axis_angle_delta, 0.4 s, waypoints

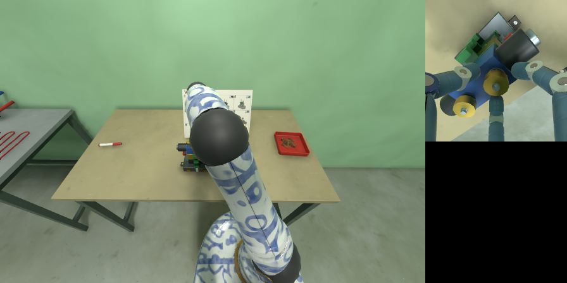R 499 206 200, 1 1 -100, -96 -28 -1, 41, tips 0 -28 147, 25 14 147, -24 14 147. Base. Head 0 48. Camera 19 151 732, 67 0 -74, 0 -100 0

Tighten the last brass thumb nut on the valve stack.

position: -0.1 -0.1 2.1; rotation: 0.00 0.01 1.00 1.2; gripper: 4.3; thumb: 0.0 -0.3 0.0; index: 0.3 0.3 0.0; middle: -0.4 0.1 0.0
base: 0.0 0.0 0.0
